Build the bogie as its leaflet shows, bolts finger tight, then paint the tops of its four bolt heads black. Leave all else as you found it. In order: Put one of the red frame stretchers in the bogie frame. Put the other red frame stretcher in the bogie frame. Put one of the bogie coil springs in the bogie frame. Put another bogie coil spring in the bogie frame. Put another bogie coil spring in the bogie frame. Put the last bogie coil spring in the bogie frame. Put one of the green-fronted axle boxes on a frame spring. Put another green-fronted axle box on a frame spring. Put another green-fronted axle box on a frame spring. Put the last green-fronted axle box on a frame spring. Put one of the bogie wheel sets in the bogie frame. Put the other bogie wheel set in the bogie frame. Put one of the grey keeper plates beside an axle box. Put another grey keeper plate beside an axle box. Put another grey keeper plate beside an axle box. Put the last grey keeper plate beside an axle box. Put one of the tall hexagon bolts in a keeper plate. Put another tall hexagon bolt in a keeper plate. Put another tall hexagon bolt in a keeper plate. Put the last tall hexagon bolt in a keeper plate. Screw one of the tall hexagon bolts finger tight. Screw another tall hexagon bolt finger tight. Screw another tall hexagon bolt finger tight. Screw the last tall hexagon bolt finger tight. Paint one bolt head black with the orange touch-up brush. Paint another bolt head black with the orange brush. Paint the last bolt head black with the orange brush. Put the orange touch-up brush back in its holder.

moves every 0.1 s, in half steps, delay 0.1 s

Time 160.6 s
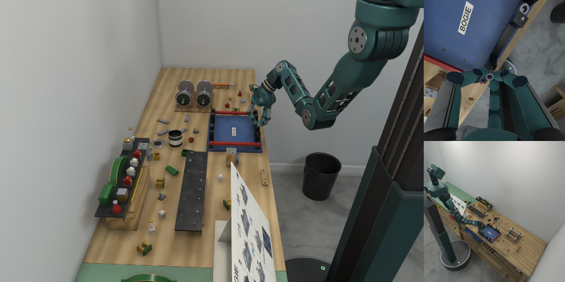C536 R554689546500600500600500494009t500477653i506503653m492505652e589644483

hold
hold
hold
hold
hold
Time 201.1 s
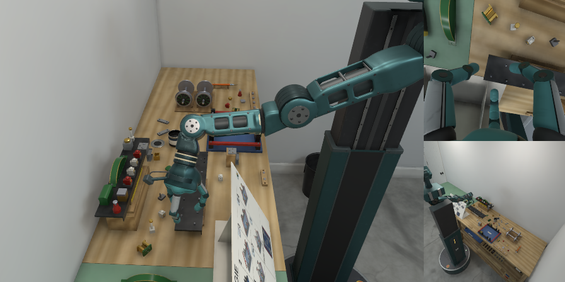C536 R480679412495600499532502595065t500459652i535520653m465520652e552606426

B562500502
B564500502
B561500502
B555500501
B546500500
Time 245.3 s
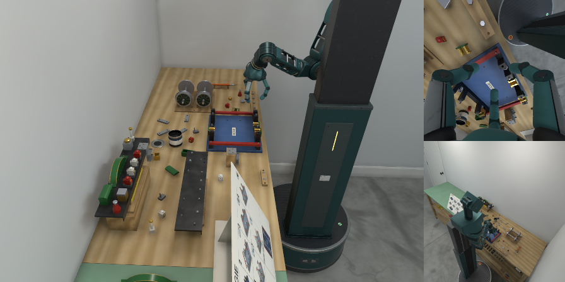C536 R549680589500600500544500410064t500459653i535520653m465520652e614648596

B460500500
B450500500
B450500500
B458500500
B474500500
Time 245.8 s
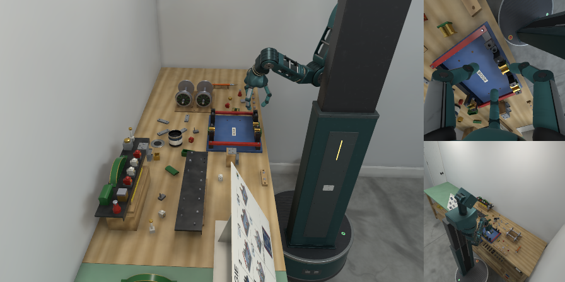C536 R548680567500600500544501410064t500459653i535520653m465520652e613648573

hold
hold
hold
hold
hold
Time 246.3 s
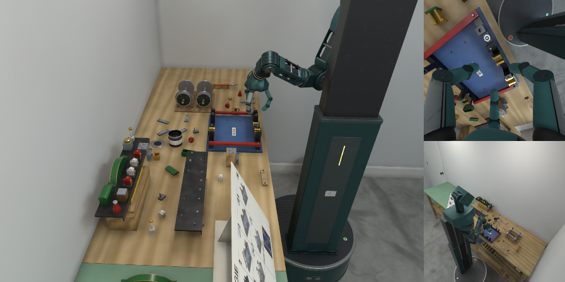C536 R548681565500600500544500410064t500459653i535520653m465520652e613648570

hold
hold
hold
hold
hold
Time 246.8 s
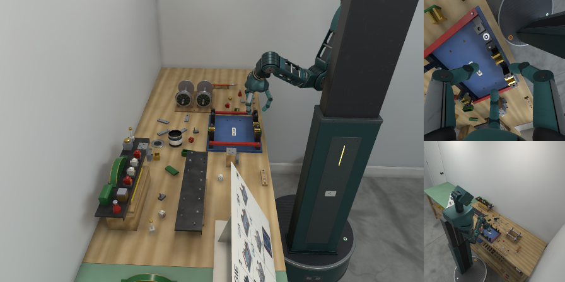C536 R548680564500600500544500410064t500459653i535520653m465520652e613648570

R500528498
R502554498
R502546500
R500518502500500500500
hold
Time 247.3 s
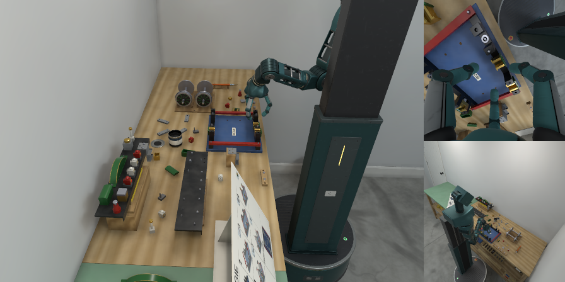C536 R548688564500600500544500410064t500459653i535520653m465520652e615649571

hold
hold
hold
R502498498
hold
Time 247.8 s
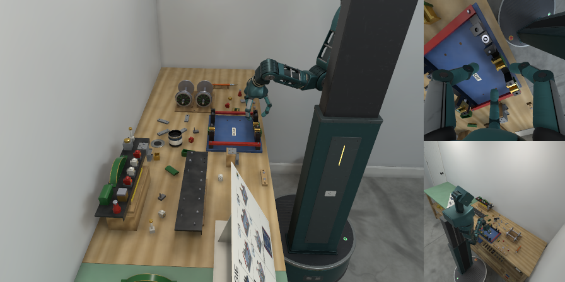C536 R548688564500600500544500410064t500459653i535520653m465520652e615649571

R500498500
hold
hold
R500516500
R500534502
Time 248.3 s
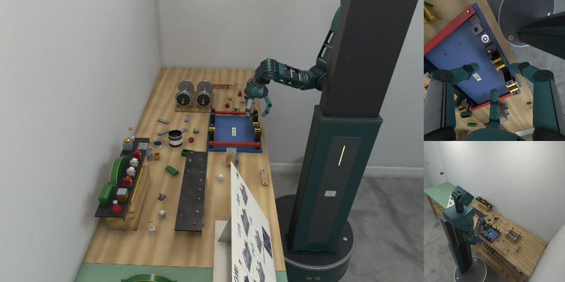C536 R548688564500600500544500410064t500459653i535520653m465520652e615649571

R500544502
R500544502
R500542500
R502536500
R500526500
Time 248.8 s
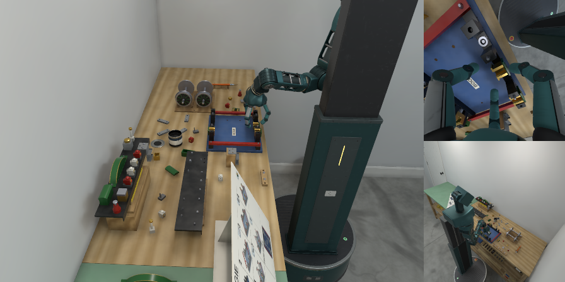C536 R548699564500600500544500410064t500459653i535520653m465520652e617650572

R500516500
R500508500
hold
hold
Rt500503500i497499500m502499500
Rt500505500i496497500m504498500
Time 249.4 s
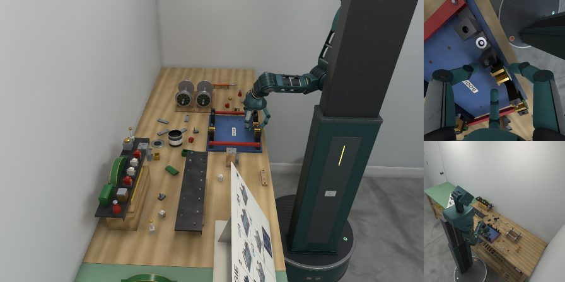C536 R548702564500600500544500410064t500459653i535520653m465520652e617650572

Rt500506500
Rt500506500i496497500m504498500
Rt500506500i499500500m504498500
Rt500506500m504498500
Rt500506500m504498500
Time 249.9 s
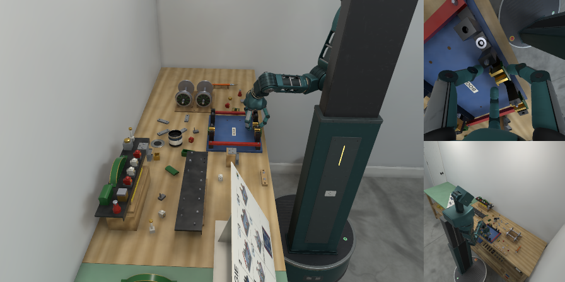C536 R548702564500600500544500410050t500468653i530517653m471517652e617650572

Rt500506500m504498500
Rt500506500m504498500
Rt500506500m504498500
Rt500505500m504498500
Rt500505500m504498500
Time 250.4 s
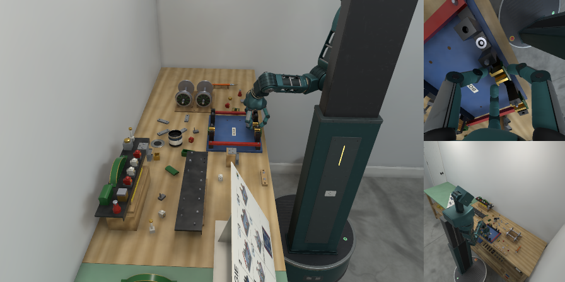C536 R548702564500600500544500410039t500479653i531518653m477513652e617650572

Rt500505500m504498500
Rt500505500m504498500
Rt500506500m504498500
Rt500506500m504498501
Rt500500499m504498501
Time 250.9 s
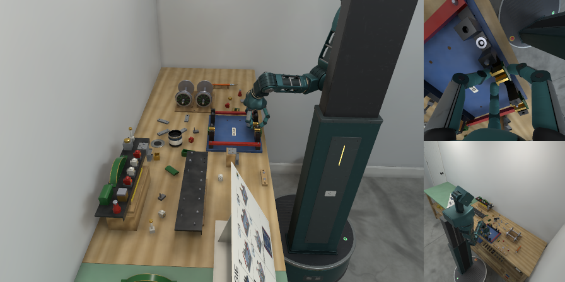C536 R548702564500600500544500410030t500486653i531518653m482510652e617650572

Rm504497500
Rm506497500
Rt500499500m506497499
Rm506497500
Rm504498499
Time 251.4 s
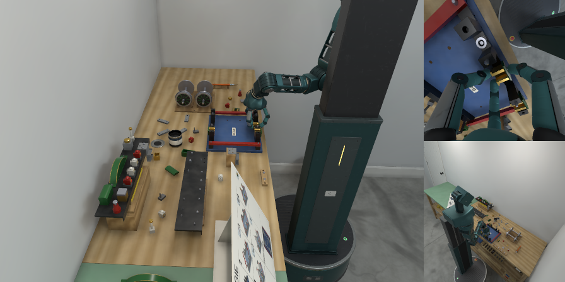C536 R548702564500600500544500410027t500485652i531518653m488507653e617650572

Ri498499500m502499499
Ri498499499
hold
hold
Rt500503499i494496499m505497497
Rt500506497i490494497m508495495
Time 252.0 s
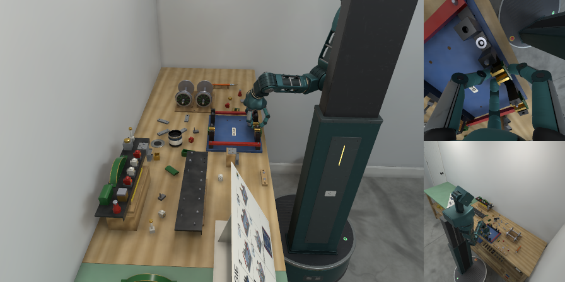C536 R548702564500600500544500410026t500484652i532518652m489506653e617650572

Rt500503499i493496499m505497497
Rt500503499i493496498m505497497
Rt500502499i492495498m505497497
R500498500
R500492500
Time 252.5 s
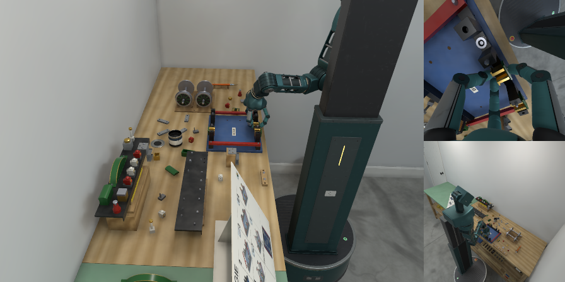C536 R548702564500600500544500410022t500488651i531518653m491505651e617650572

R500484500
R500478500
R500476500
R500462502
R499446506
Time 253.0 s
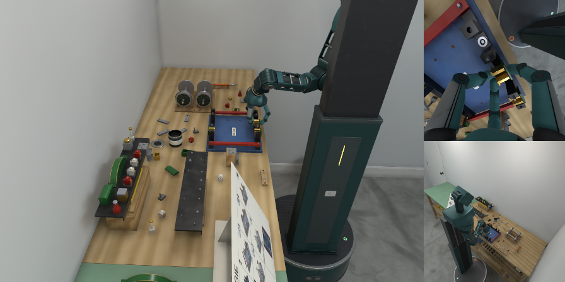C536 R549697564500600500544500410022t500488650i531518653m491505651e617650572

R500434522t500502499i491495497m506497497
R504438542500498498500t500503499i490494497m507496496
R507460566t500504498i488493496m508495495
R508486578500498500500
R508508559500498500500
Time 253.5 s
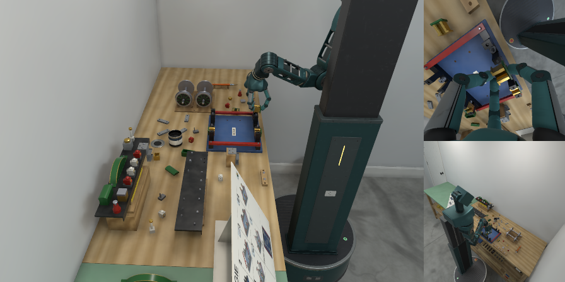C536 R549684576500600500545500411020t500490650i531518653m492504651e617650575

R505518530t500502499m507496496
R501516508
R498508500502500500500
hold
R500498500
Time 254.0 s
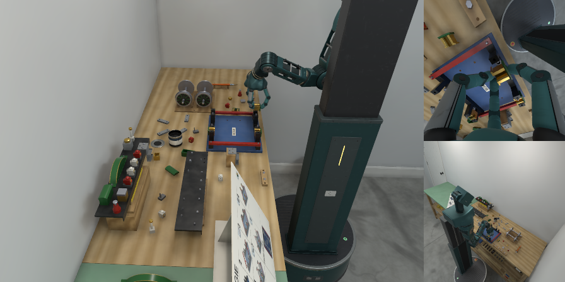C536 R550687580500600500546500411020t500490650i531518653m492504651e619650576

R500500500
R500506500504500496500
R496514498507498489500
R494518497508496485500
R494516497507498487500
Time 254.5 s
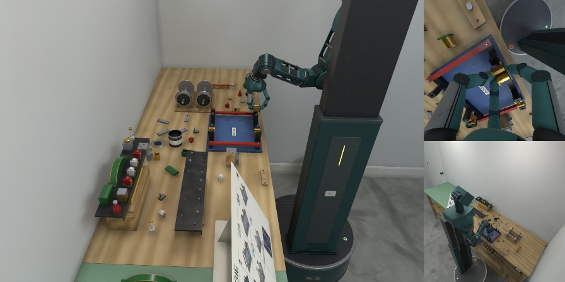C536 R550689580505600503546500411020t500490650i531518653m492504651e618650576

R496510498505498491500
hold
R502500502500500500500
Rm507497496
Rm507497496
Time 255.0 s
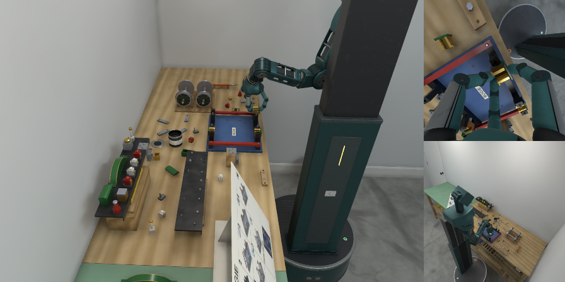C536 R549691580510599506547501412020t500490650i531518653m492504651e614649575

Rm507497496
Rm507497496
R502498500m507497496
Rm507497496
Rm507497496
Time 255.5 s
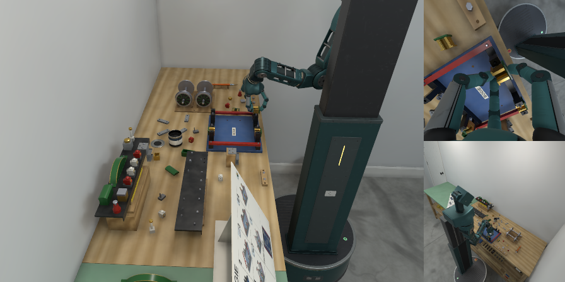C536 R549691580510599506547500412020t500490650i531518653m492504651e615649575

Rm507497496
Rm507497496
R498500500m507497496
Rt500501499m507497496
Rm507497496
Rm507497496
Rt500501500m507497496
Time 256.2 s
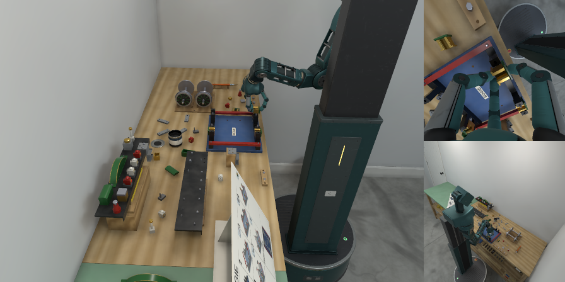C536 R549691580510599506547500412020t500490649i531518653m492504651e614649575

Rm507497496
R500500498m507497497
R500502498m507497496
R500504498502502498500m507497496
R500506500m507497496
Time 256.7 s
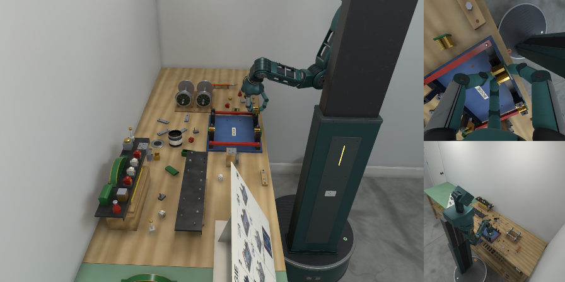C536 R549692580510599506547501412020t500490650i531518653m492504651e614649574

R500506500m507497496
R500504500m507497496
Rm507498496
Rm507498496
Rm507498496
Rm507498496
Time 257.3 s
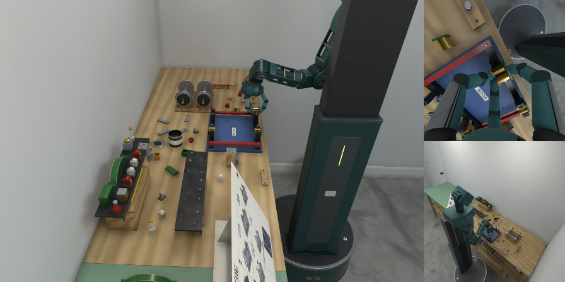C536 R549693580511599506546501411020t500490650i531518653m492505650e614649574

Rm507498496
Rm507498497
R502500502498498500500m507498497
R502506502m507498497
R502514502m508497496
R502520502m508498496
R502520500m507498496
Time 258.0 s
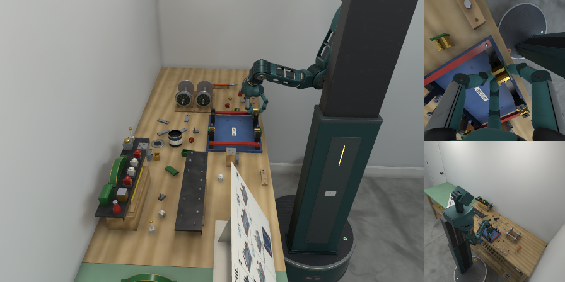C536 R549695580511599506547500412020t500490650i531518653m492505651e615649575

R502518500m507498496
R502514500m507498497
R502508502m507498497
Rm507498497
Rm507498496
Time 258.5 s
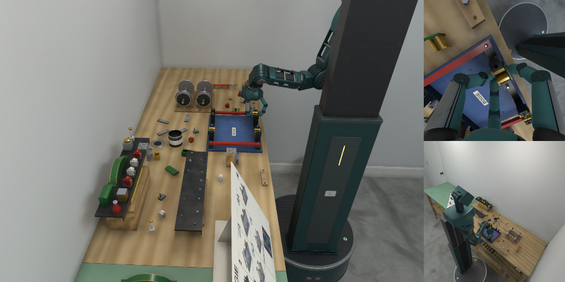C536 R549698580511599506547500412020t500490650i531518653m492505651e615649575

R502500500m508498496
Rm508498496
Ri494497498m504499498
Rt500499500i499500500m500500501
Ri501500500m499501500
Rt500498500i501501500m498501500
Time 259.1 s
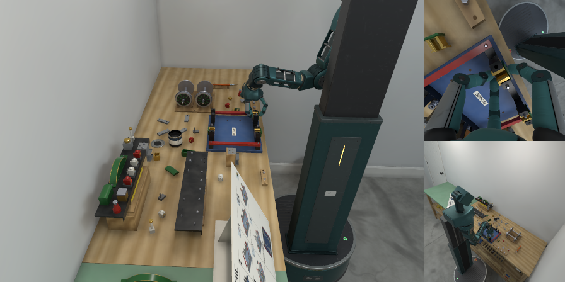C536 R549698580511599506547500412022t500489650i532519653m492505651e615649575

Rt500497500i501501500m498501500
R500502500t500497500i502501500m497502500
Rt500486502i507504500m487508501
R500500500t500480502i511506499m476514500
Rt500478502i512507500m476514501
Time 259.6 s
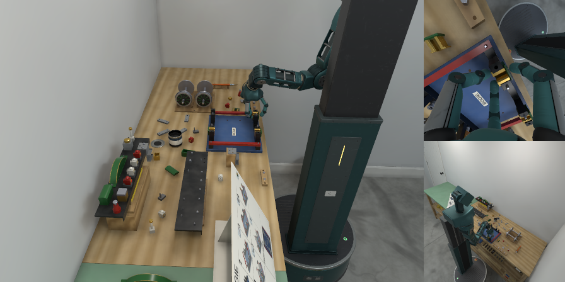C536 R549699580511599506547500412038t500479651i537521653m483510651e615649575

Ri507504500m486508501
Ri502501500m495503501
Ri499499500
Rt500499500i497498500
Ri496498500
Ri496498500
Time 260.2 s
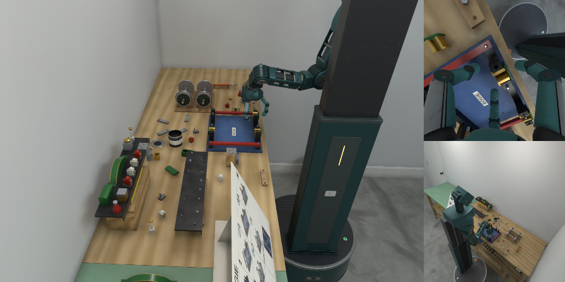C536 R549698580511599506547500412069t500461653i543525653m465520653e615649575

Ri496498500
Ri496498500
Ri496498500
R500494500i496497500
R500486500i496498500
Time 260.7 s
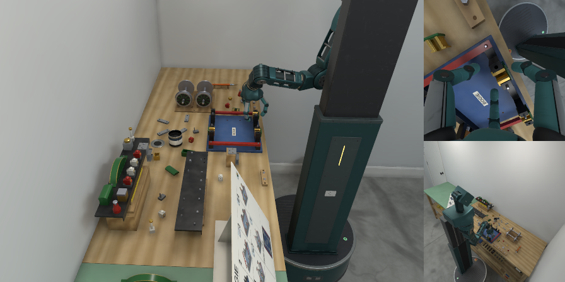C536 R549698580511599506547500412066t500461653i538522653m465520653e615649575

R500464500
R500440500
R500438500
R500466500
R500490500
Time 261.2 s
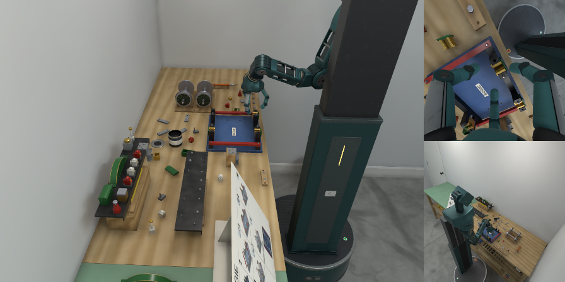C536 R549687580510599506547500412063t500461653i535520653m465520653e614649574

hold
hold
R490504519496514500500t500502499i497498499m503498499
R476508541494528503500t500506499i492495498m508496498
R457514569488546505500t500502500i498499500m502499500
R443516589485560506500t500499501i501501501m499501501
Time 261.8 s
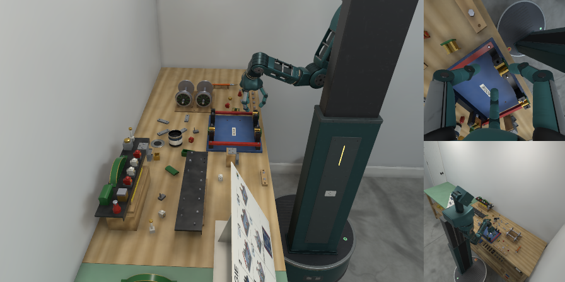C536 R547688583510599503539498408057t500463652i532518652m468518652e611648575

R438518601482566504500i503502501
R440520599482562504500t500498500
R456526575486546501500
R475528545492528501500
R490520519496514500500
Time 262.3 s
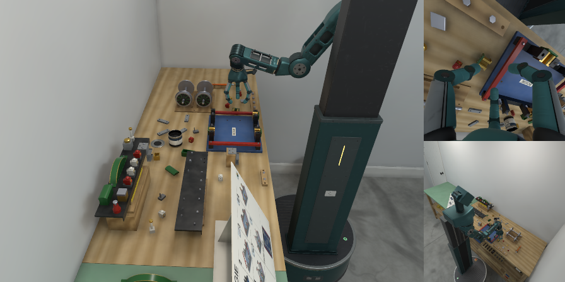C536 R533693605504599484490485402059t500462652i533519653m467519653e594641586

hold
hold
hold
R500512496
R499526494502498502500
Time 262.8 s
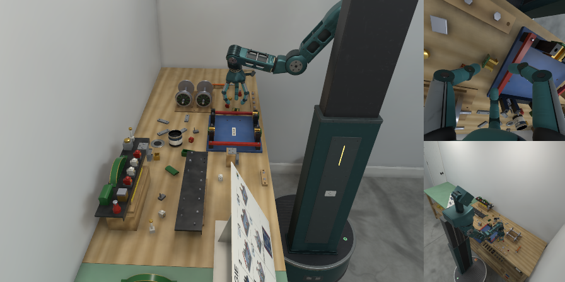C536 R532696608503598482483483403059t500462652i533519653m467519653e592639588

R501534492
R501534492
R501530492
R501528494
R500526496
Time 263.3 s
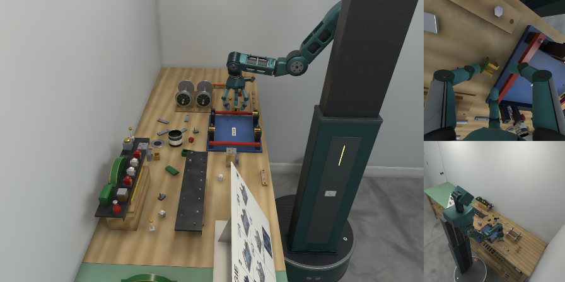C536 R532704606503599483484484403059t500462652i533519653m467519653e592640587

R500524496
R500518496
R502514496
hold
hold
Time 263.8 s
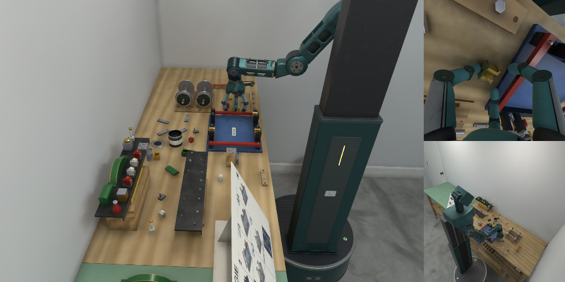C536 R532708605503598483485483403059t500462652i533519652m467519653e592639587

hold
R500504496t500503500i498499500m503498500
Rt500505500i496498500m505497500
hold
Rt500505500i496498500m505497500
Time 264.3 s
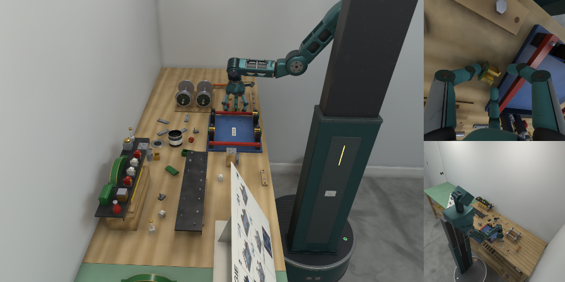C536 R532709605503598483485483403054t500464652i530517652m470518653e592639587

Rt500499500i496498500m505497500
Ri496498500m505497500
Ri496498500m505497500
Ri496498500m505497500
Ri496498500m505497500
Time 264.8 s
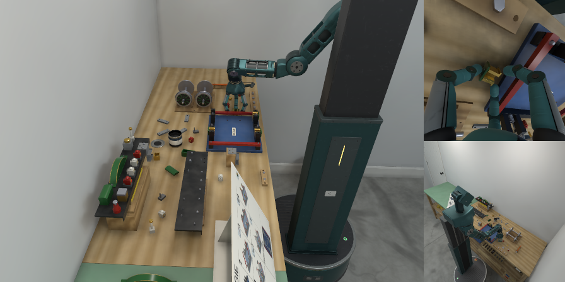C536 R532709605502599483485484403042t500465652i523514652m478513653e592640587

Ri496498500m505497500
Ri496498500m505497500
Ri499499500m505497500
Ri501501500m505497500
Rm505497499
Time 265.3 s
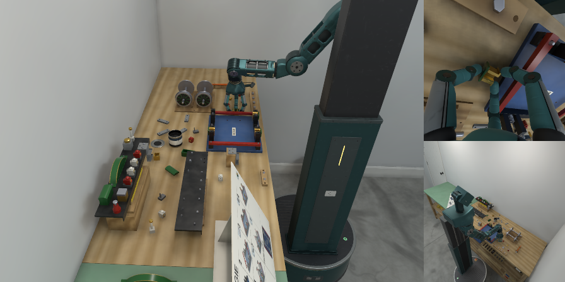C536 R532709605502599483484484403034t500465652i519511652m485509653e592640587

Rm506497499
Rt500501500i498499500m502499499
hold
hold
hold
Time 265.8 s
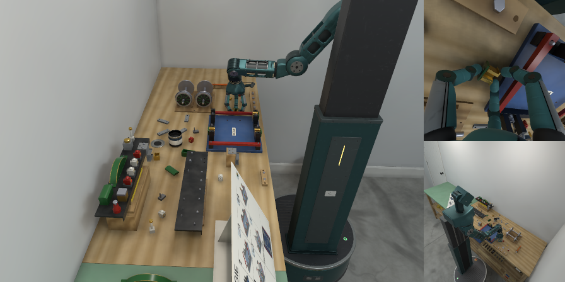C536 R532709605502599483484484403031t500464653i520511652m488507653e592640587

hold
Rt500504499i496498498m505497497
Rt500508498i492495496m509495495
Rt500509498i491495496m510494495
Rm508495496
Rt500510497i497498499m506496497
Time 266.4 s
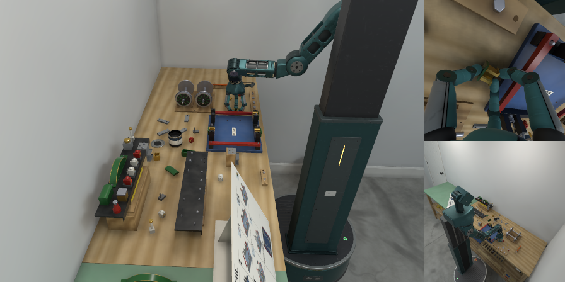C536 R532709605502599483484484403025t500465652i515508650m491505651e592640587

Ri499499500m505497498
R500494502i500499500m504496498
R500486504i500499499m504496497
R500482504i499498499m504495497
R500478504i500498499m504495497
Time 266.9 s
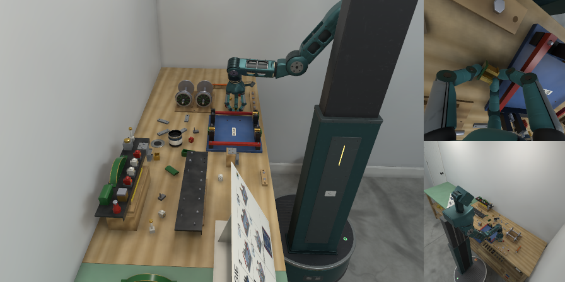C536 R532708605502599483484484403023t500465653i513508650m491505651e592640587

R499454506i500498500m504495497
R497430508502498500500i500498500m503495497
R496432498510496501500i500498500m503494498
R496450484518496502500i500498500m503494498
R497462472523494504500i501498500m503494498
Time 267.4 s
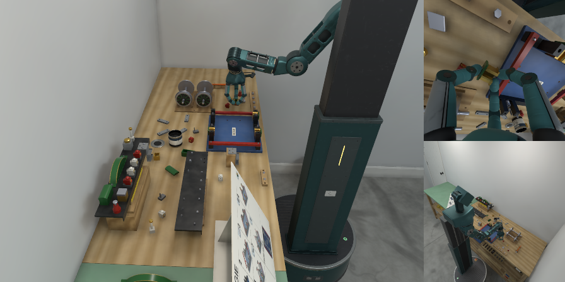C536 R531696607502599486486486402023t500465653i513508650m491505651e593640587

R495464472523494504500i501497500m503494497
R496478482514496502500i501497500m503493497
Ri501497500m503493497
Ri501497500m502493498
R500500502i501497500m502493498
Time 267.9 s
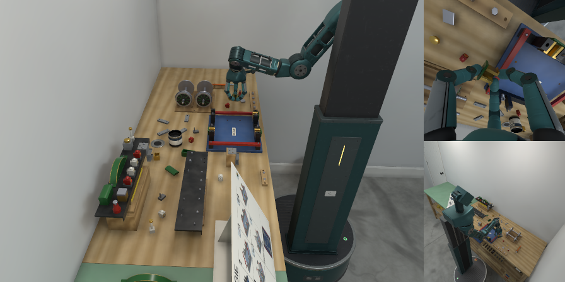C536 R530689602500600500489500401024t500465653i513508650m491505651e594641581

Ri502497500m502493498
Ri502497500m502493497
Rt500511497i502497500m502493497 B504500500
Ri502497499m502493497 B515500498
Ri502497500m502493498 B531500497
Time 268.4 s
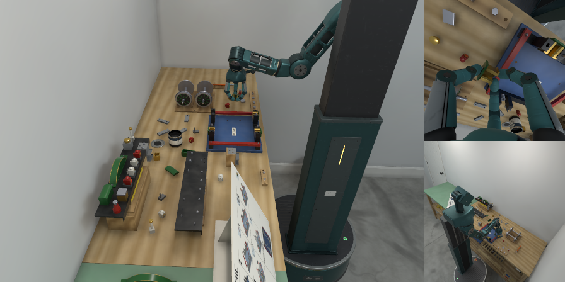C536 R530689603500600500489500401024t500465653i514508651m491505651e594641584

Ri502496500m502493498 B546500495
Ri502496500m502493497 B556500494
Ri502496500m503493497 B559500493
Ri502496499m503493497 B556500493
Ri502496500m502493498 B547500494
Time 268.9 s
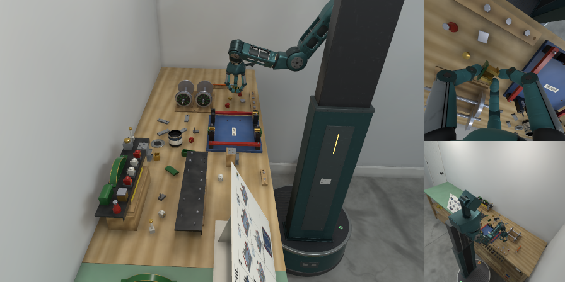C536 R532689627500600500488500401024t500465653i514508651m491505651e595641605

Ri502496500m502493498 B533500496
Ri502496500m502493497 B516500498
Ri501496500m503493498
Ri501496500m503493498
Ri501496500m503493498
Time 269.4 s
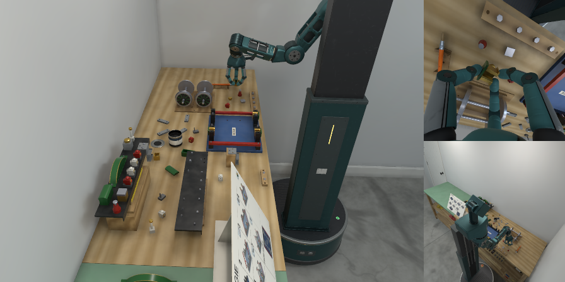C536 R534689644500600499486499401024t500465653i514508651m491505651e596641620

Ri501496500m503493497
Ri501496500m503493497
Ri501496500m503493497
Ri501496499m502493497
Ri501496499m502493497
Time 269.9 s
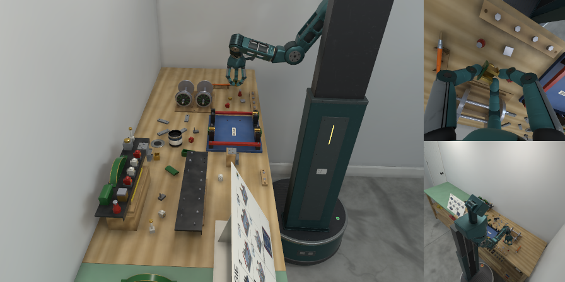C536 R534689643500600500486500401024t500465653i514508651m491505651e596641620

Ri502496499m502493497
Ri502496499m503493497
R500492498500496500500i502496500m503493498
R494476489500488500500i502496500m502493497
R485468466502470498500i502496500m503493497
